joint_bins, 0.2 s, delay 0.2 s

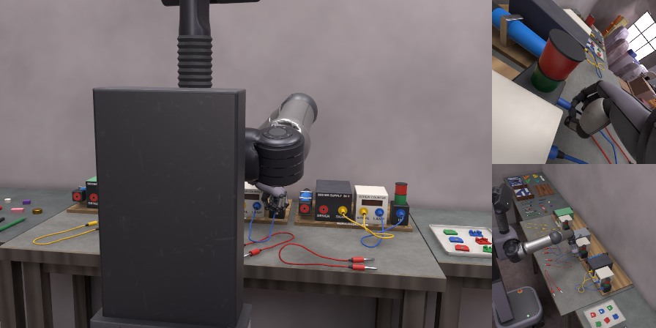R joints 107 9 44 74 98 86 -20, 554 -119 43, 16 -3 -99, -19 -98 0, 0, tips 12 32 89, 16 44 92, 5 38 52, -9 36 47. Torso joints 707. Base. Camera -898 -240 469, 97 14 -19, 15 -99 1

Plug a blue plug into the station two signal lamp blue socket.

135 133 129 138 130 131 132 17 127 115 133 126 143 133 128 127 132 128 127 132 128 128 128 128
